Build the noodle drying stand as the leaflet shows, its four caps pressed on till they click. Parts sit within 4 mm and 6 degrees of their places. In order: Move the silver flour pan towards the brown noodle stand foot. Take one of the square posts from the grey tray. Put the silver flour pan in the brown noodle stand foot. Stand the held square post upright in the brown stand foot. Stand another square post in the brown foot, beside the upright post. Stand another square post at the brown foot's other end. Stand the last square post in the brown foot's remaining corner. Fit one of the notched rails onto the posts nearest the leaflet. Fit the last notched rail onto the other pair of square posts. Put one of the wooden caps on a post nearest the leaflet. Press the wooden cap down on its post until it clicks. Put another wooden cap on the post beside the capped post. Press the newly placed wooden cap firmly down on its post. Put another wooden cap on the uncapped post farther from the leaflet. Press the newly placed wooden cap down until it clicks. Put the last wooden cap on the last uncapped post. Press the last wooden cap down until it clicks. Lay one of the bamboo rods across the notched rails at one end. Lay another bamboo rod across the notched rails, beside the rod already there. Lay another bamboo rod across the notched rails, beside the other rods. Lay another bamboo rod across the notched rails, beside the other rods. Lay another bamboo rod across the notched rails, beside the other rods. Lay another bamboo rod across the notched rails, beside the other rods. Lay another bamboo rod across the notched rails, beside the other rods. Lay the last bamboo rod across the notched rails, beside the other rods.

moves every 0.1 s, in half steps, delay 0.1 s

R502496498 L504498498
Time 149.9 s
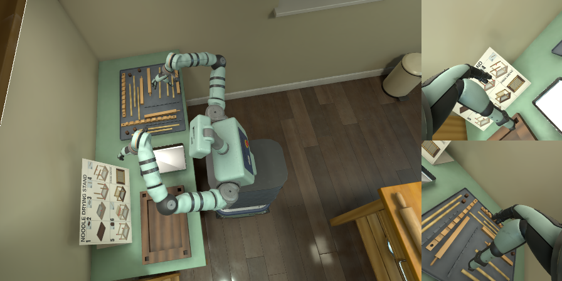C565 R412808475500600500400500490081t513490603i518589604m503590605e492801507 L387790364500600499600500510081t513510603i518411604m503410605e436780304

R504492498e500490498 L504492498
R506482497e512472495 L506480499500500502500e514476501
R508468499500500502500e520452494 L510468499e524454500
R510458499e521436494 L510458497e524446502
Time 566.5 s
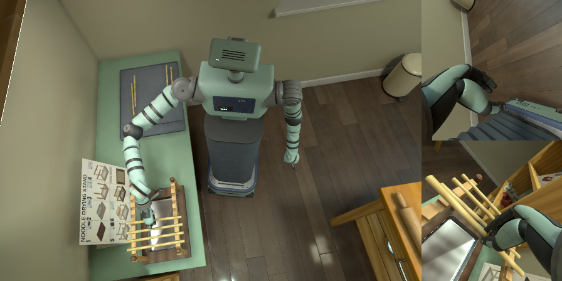C565 R413810292498600500509500400007t513529604i518548606m503549605e392770386 L597937409460591500436472429030t513482604i517439605m503440605e591825427

R498510504497490512500
R498512504499494508500
R500512502
R500510502
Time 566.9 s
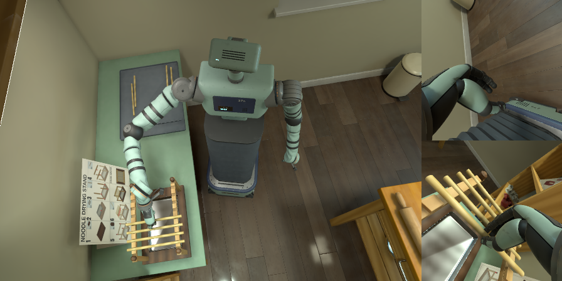C565 R413812293492600499513500401007t513529604i518548606m503549605e392771386 L597937409460591500436472429030t513482604i517439605m503440605e591825427

R502508502
R502506502
hold
R500498504
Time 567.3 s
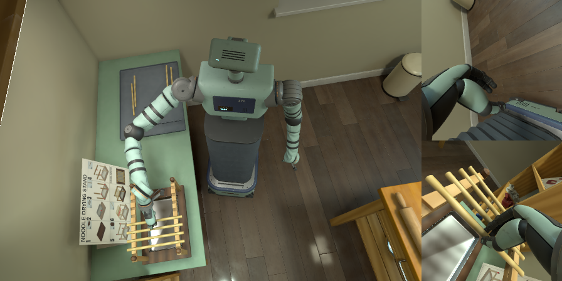C565 R413815292492600499513500401007t513529604i518548606m503549605e392772386 L597937409460591500436472429030t513482604i517439605m503440605e591825427

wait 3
Rt500506498i499496498m500498499
Rt501500500i500499500m500499500
R500494502t500499500i500501500m500501500
Rt500499500i500502500m500502500
R502496502t500498500i500502500m500503500
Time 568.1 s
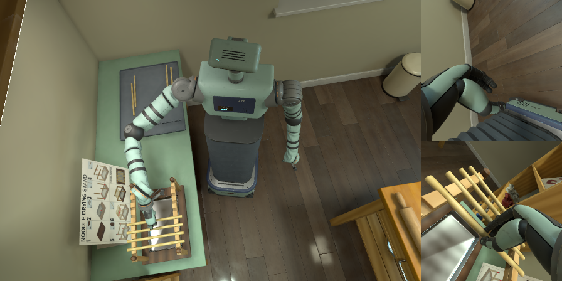C565 R413815293492600499513500401009t513528605i518550607m503549605e392772387 L597937409460591500436472429030t513482604i517439605m503440605e591825427

R502494502t500498500i500503500m500503500
R502478502t500493500i500508499m500506500
R502460502t500495500i500507499
R502442504i500505499
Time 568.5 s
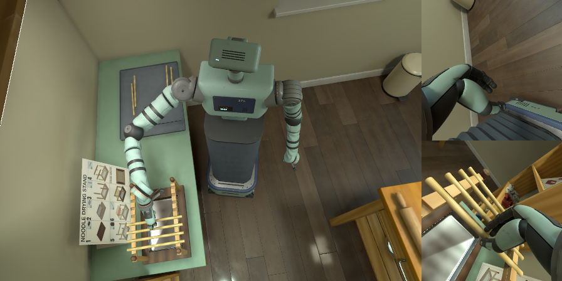C565 R413813292492600499513500401016t513525605i518553606m503553605e392771386 L597937409460591500436472429030t513482604i517439605m503440605e591825427

R502428504i500501500
R502428504
R502436502
R502460502
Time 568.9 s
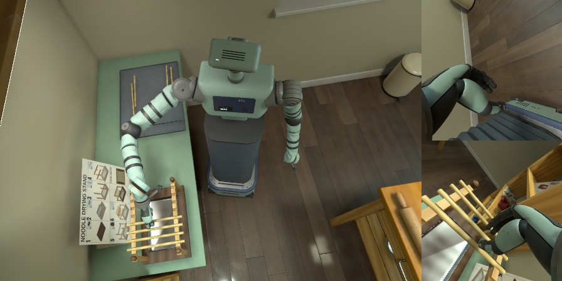C565 R413800293492600499513500401023t513522604i518558606m503557605e391765385 L597937409460591500436472429030t513482604i517439605m503440605e591825427

R502484502
hold
hold
B500500499
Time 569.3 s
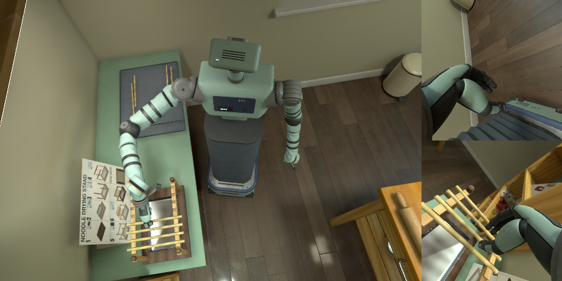C565 R413795293492600499513500401023t513522604i518557606m503557605e391763385 L597937409460591500436472429030t513482604i517439605m503440605e591825427

B500500492
B500501480
B499502466
B498503453
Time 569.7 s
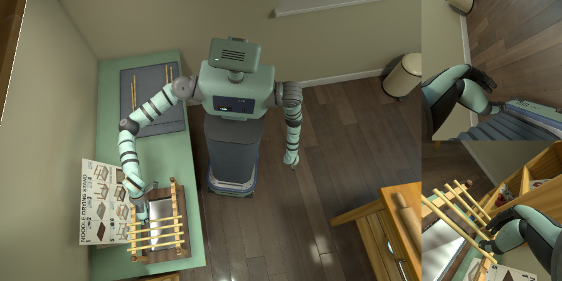C565 R408795297492600499509500400023t513522604i518557606m503557605e389763388 L597936405460591502433472432030t513482604i517439605m503440605e591825425

B498503442
B498504435
B498504430
B498504428
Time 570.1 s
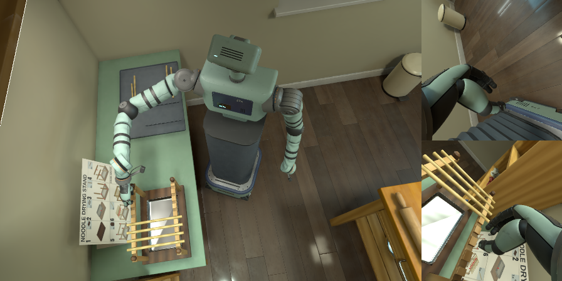C565 R387795319492600501491500400023t513522604i518557606m503557605e386763410 L592936391461591509421472445030t513482604i517439605m503440605e591825412

B498504431
B498503436
B498503443
B498503453
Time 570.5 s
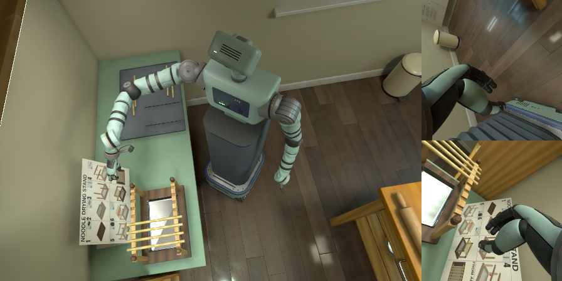C565 R368795347493600502470500405023t513522604i518557606m503557605e386763438 L584937375463591517412472463030t513482604i517439605m503440605e587825396

B499502466
B500501481
hold
hold
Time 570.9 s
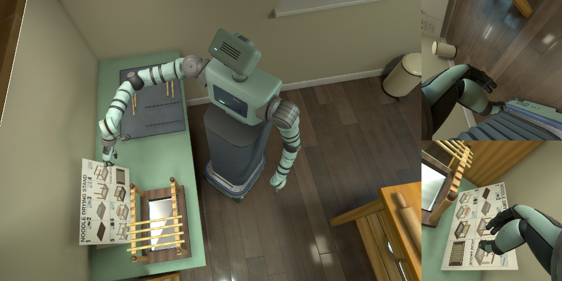C565 R363795361493600503462500408023t513522604i518557606m503557605e389763452 L580937369465591520409472471030t513482604i517439605m503440605e584825388

hold
hold
hold
R509506531500490500500
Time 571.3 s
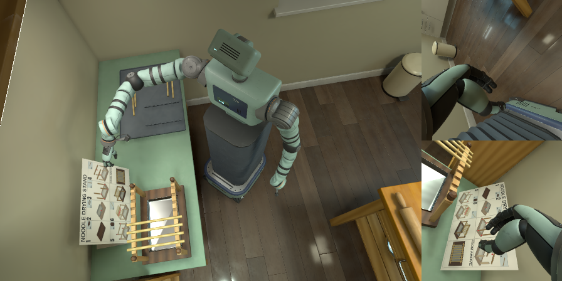C565 R362795360493600503462500407023t513522604i518557606m503557605e389763452 L580936369465591520409472470030t513482604i517439605m503440605e584825388

R514518561500480500500
R519526585500472498500
R522532600500468498500
R523536610502464498500
